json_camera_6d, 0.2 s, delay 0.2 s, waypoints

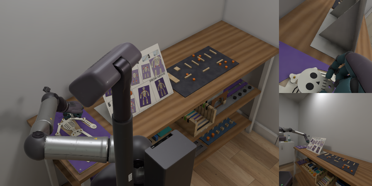R -327 116 1785, -10 66 75, 81 -39 44, 14, tips 17 26 107, 17 66 108, 6 44 65, -10 42 58, -22 41 52. Base. Camera 1364, 0 -75 -66
{"arm": {"position": [-0.327, 0.116, 1.785], "rotation": [-0.583, -0.647, 0.491, 0.807, -0.389, 0.444], "gripper": 0.014, "thumb": [0.017, 0.026, 0.107], "index": [0.017, 0.066, 0.108], "middle": [0.006, 0.044, 0.065], "ring": [-0.010, 0.042, 0.058], "little": [-0.022, 0.041, 0.052]}, "base": [0.000, 0.000, 0.000]}

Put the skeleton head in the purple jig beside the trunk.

{"arm": {"position": [-0.397, 0.097, 1.841], "rotation": [-0.551, -0.708, 0.443, 0.824, -0.378, 0.422], "gripper": 0.000, "thumb": [0.017, 0.030, 0.105], "index": [0.019, 0.060, 0.105], "middle": [0.006, 0.045, 0.063], "ring": [-0.010, 0.043, 0.057], "little": [-0.021, 0.041, 0.052]}, "base": [0.000, 0.000, 0.000]}
